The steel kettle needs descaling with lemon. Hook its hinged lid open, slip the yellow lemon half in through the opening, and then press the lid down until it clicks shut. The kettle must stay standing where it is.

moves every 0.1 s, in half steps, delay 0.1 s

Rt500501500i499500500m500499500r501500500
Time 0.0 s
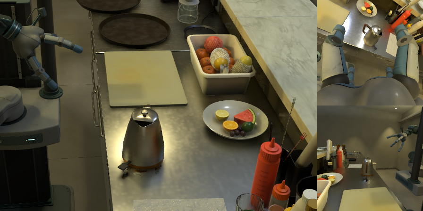C535 R427709604575565509489525404160t500407658i593500658m500593658r407500658e326690627

R504500499497498500500t500512500i488500500m500488500r512500500
R512502496492494499500
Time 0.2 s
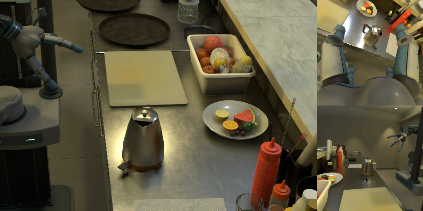C535 R427709604575565509490525404160t500410658i590500658m500590658r410500658e326690627

R524502492484488499500t500511499i489500499m500489499r511500499
R533504488477484500500t500511499i490500499m500490499r510500499
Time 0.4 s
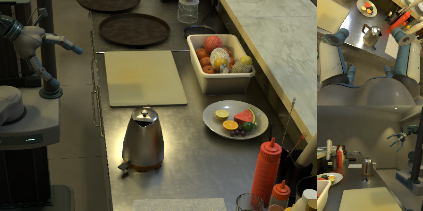C535 R429709604575565508492521403146t500418658i583500658m500583658r417500658e326690626

R540504487472480499500t500512500i489500500m500489500r511500500
R545504487469480498500t500512500i488500500m500488500r512500500
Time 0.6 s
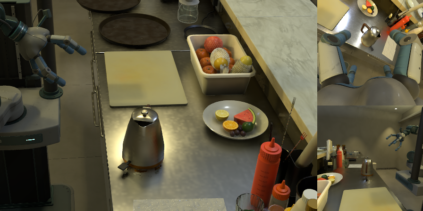C535 R432709602575566507499513401133t500425657i577500657m500577657r423500657e329691625

R545504487469480498500t500513500i488500500m500488500r512500500
R544504489469478498500t500512500i488500500m500488500r512500500
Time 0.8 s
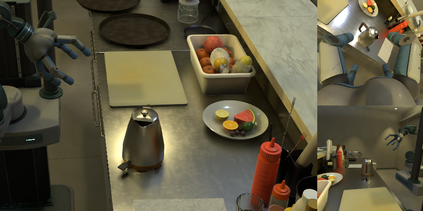C535 R438710600575566505508499400115t500434657i568500658m500568658r432500658e335691623

R543504491470478497500t500512500i488500500m500488500r512500500
R543504491470478497500t500512500i488500500m500488500r512500500
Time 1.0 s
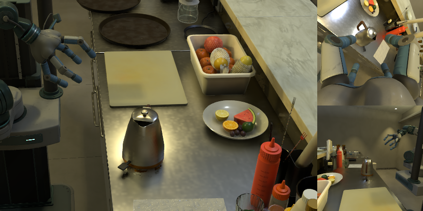C535 R442710600575566505515490402104t500440657i563500658m500563658r437500658e337691623

R544504489469480498500t500511500i488500500m500488500r512500500
R544504492469478498500t500505500i489500500m500489500r511500500
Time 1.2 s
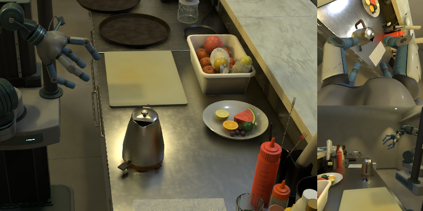C535 R446711599575566503522480405089t500448657i556500658m500556658r444500658e340691623

R544504495469478498500t500503500i495500500m500495500r505500500
R544506495469478498500
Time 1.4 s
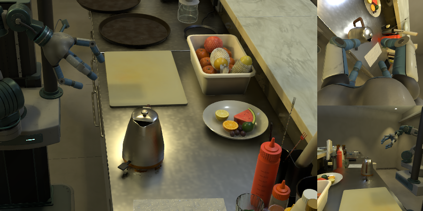C535 R451711598575566502530469410079t500451657i550500658m500550658r450500658e344691624

R542506496469480498500t500507499i493500499m500493499r507500499
R542506496469480498500t500501500i498500500m500498500r502500500
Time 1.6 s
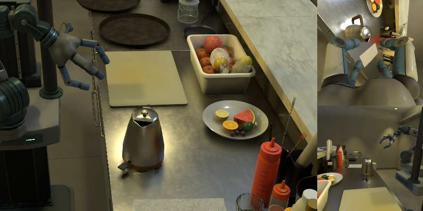C535 R456712597575566501537459416078t500452657i549500658m500549658r451500658e348691625

R540506497469478498500t500505499i491500498m500491498r509500498
R540508497469478498500t500497500i501500500m500501500r499500500
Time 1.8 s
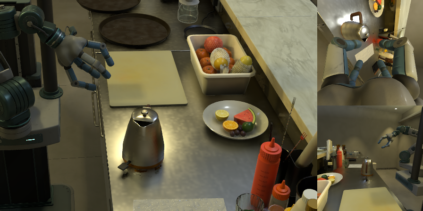C535 R461713597575566499544448427071t500455657i545500657m500545657r455500657e354691627

R542508499469478495500
R540508500469478495500t500497501
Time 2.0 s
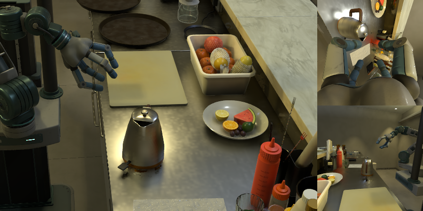C535 R464713596576565498548442434070t500455657i544500657m500544657r456500657e355690627

R540510500469478498500
R540512500469478498500
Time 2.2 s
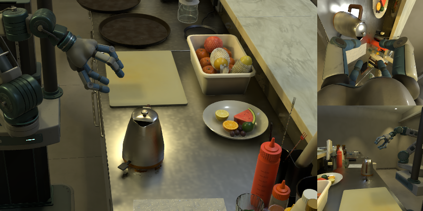C535 R469714596577564497552435445074t500453657i546500657m500546657r454500657e358690629

R541516502469480498500
R541518502469480498500
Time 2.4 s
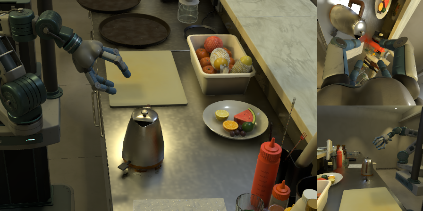C535 R474716596577563496557428460074t500453658i546500657m500546657r454500657e362689630

R544524502469478498500
R544532502470478497500
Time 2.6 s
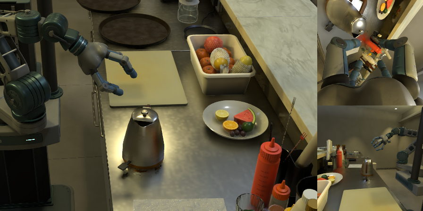C535 R478718597578563495558425470074t500453658i546500657m500546657r454500657e364688631

R544538502473482497500
R541542505479486498500
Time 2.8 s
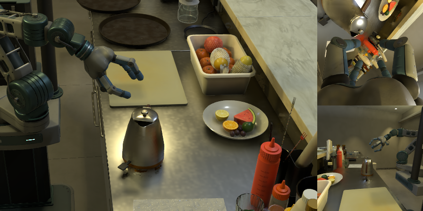C535 R482721597579561495560422483074t500453658i546500657m500546657r454500657e367687631

R532538503484490499500
R523530500490494500500
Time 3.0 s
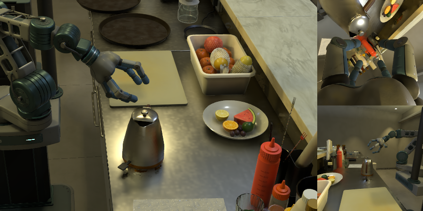C535 R487726597579561494560421491074t500453658i546500657m500546657r454500657e370685631

R513518500494496499500
R506508501
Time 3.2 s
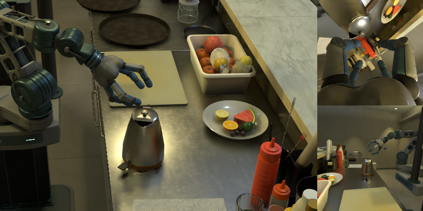C535 R489729597579560494560420496074t500453658i546500657m500546657r454500657e372683630

hold
R500500500
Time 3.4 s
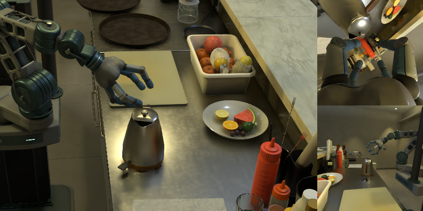C535 R489729597580560494560420496074t500453658i546500657m500546657r454500657e372683630

hold
R503504498
R514514489500502500500
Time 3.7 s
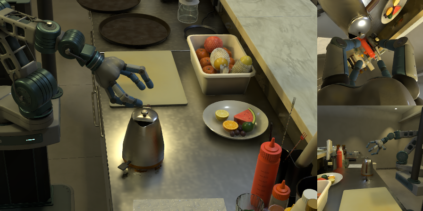C535 R489729597580560494560420496074t500453658i546500657m500546657r454500657e372683630

R529526479500504500500
R539534476500504500500
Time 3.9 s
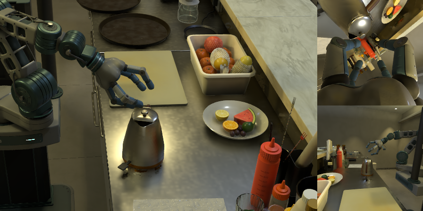C535 R491731596580560493560420495074t500453658i546500657m500546657r454500657e376681628

R542536479500504500500
R536532488
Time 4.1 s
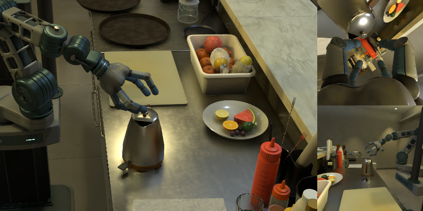C535 R496735593579560492560420494074t500453658i546500657m500546657r454500657e382678626

R529526499
R516514508
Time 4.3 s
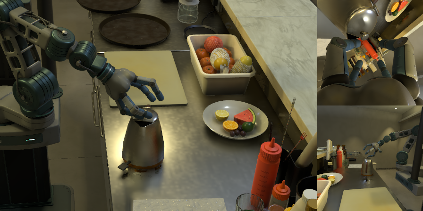C535 R499738592579561492560420494074t500453658i546500657m500546657r454500657e384677625

R506504511
R501498512500502500500
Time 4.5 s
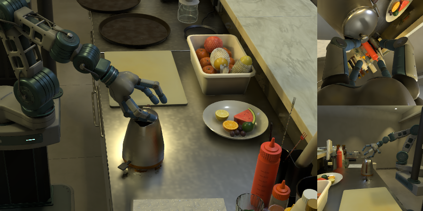C535 R501740593579561492560420494074t500453658i546500657m500546657r454500657e386676624

R499496508
R500494507
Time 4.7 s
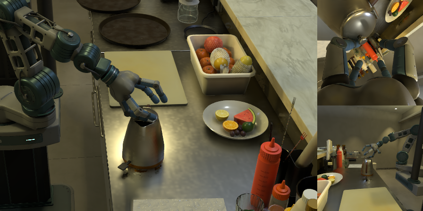C535 R501739594579560491560420494074t500453658i546500657m500546657r454500657e386676625

R500488507
R500478507
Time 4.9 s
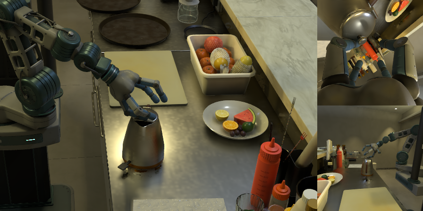C535 R501739594579561491560420493075t500452658i546500657m500546657r454500657e386676625

R500472510
R502466516
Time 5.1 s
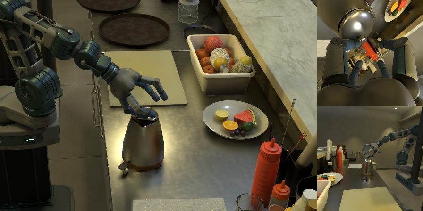C535 R501736595579560491560420494074t500453658i546500657m500546657r454500657e384677626

R502462523t500500499
R502462533
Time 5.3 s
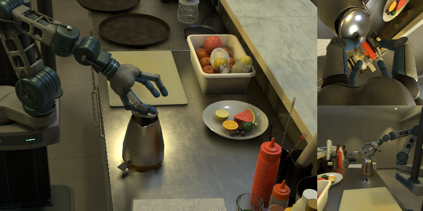C535 R501733597579560491560420494074t500453658i546500657m500546657r454500657e383678627

R504464539
R504470542
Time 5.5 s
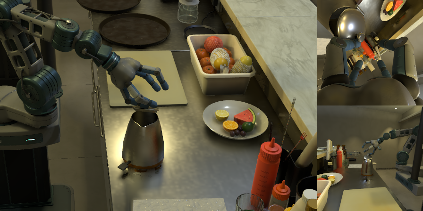C535 R501730600579561491560420493074t500453657i546500657m500546657r454500657e382678628

R505478544
R504486539e496504518
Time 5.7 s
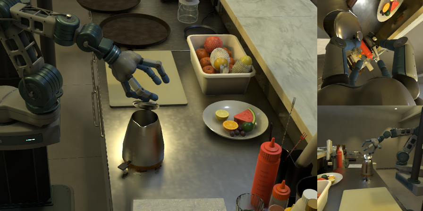C535 R502726604579561491560420493074t500453657i546500657m500546657r454500657e381679629

R503492535t500500501
R503496528
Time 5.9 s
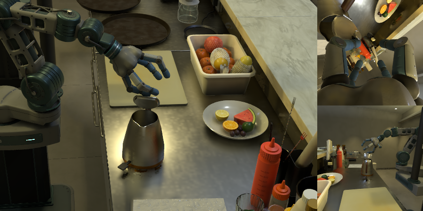C535 R502725608579561491560420493074t500453657i546500657m500546657r454500657e381679631

R502498519
R502498509
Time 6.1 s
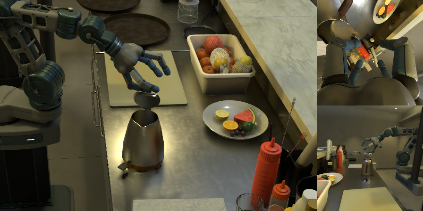C535 R502724612579561491560420493074t500453657i546500657m500546657r454500657e380680632

hold
R500500500
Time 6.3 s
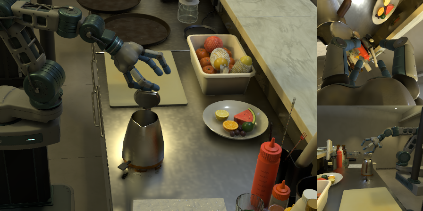C535 R503724613579561491560420493074t500453658i546500657m500546657r454500657e380680632

hold
Rt500499500i501500500m500501500r499500500
R505490506t500488500i512500500m500512500r488500500
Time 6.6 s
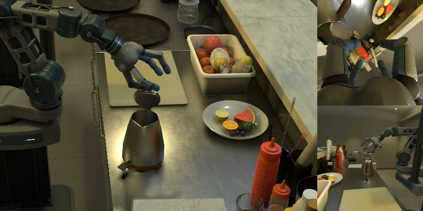C535 R503724613579561491560420493074t500453658i546500657m500546657r454500657e380680632

R512476519498500501500
R527488537495498504500
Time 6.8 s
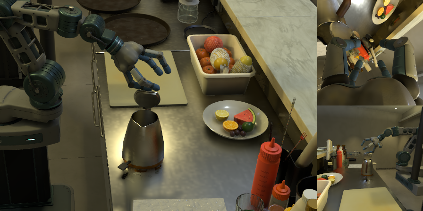C535 R503724613579560491560420493079t500450658i549500657m500549657r451500657e381680632

R548522554492496506500t500496500
R562552563490498507500
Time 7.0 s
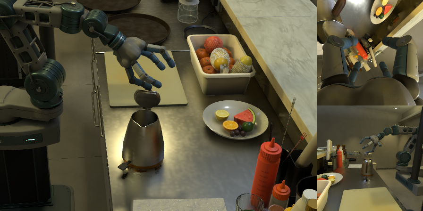C535 R505721616579561491561421495095t500443658i557500657m500557657r443500657e383679633

R567562567489498506500
R566562568488498507500
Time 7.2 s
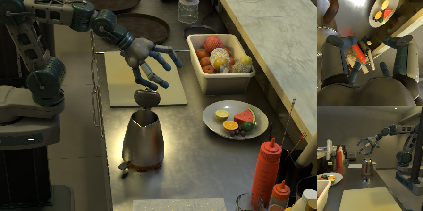C535 R514728624576564489564423499097t500441658i558500657m500558657r442500657e395674635

R566562565488498507500
R569562563486498508500
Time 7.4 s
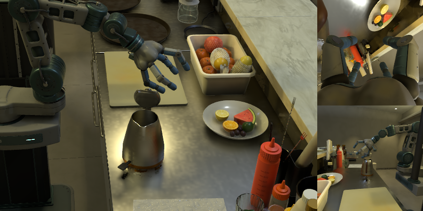C535 R519733629575565487565424502098t500441658i558500657m500558657r442500657e400673637

R573562561486496508500
R579562559486496511500
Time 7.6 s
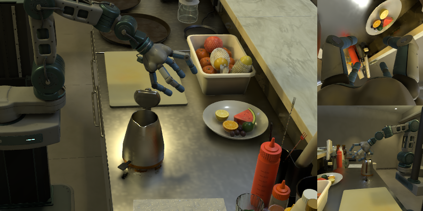C535 R526740636573566485568427506098t500441658i558500657m500558657r442500657e411673640

R581560555484496512500
R584558552480496513500
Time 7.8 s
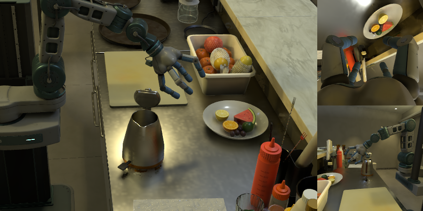C535 R534746642571569482571430511098t500441658i558500657m500558657r442500657e422674645

R587558547480494513500
R589556543480494513500
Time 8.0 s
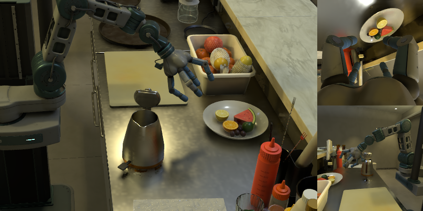C535 R542752647567571479574435516098t500441658i558500657m500558657r442500657e434678651

R589552536478494514500
R579546533480494513500
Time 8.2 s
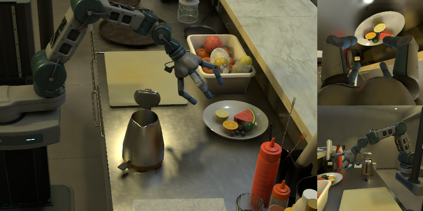C535 R551758651564573475577440522098t500441658i558500657m500558657r442500657e445684656

R570540527481496512500
R555530517486496508500
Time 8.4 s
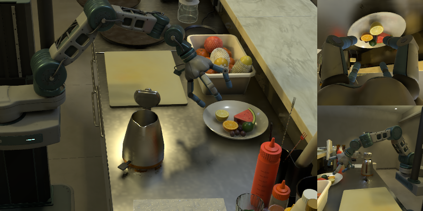C535 R560763655561574471579446528098t500441658i558500657m500558657r442500657e455693662

R540522513489498506500
R522510506494498502500
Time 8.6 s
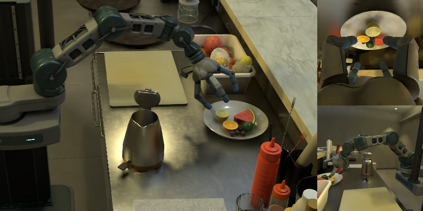C535 R566767657558575467581451532098t500441658i558500657m500558657r442500657e461703666

R508504504
hold
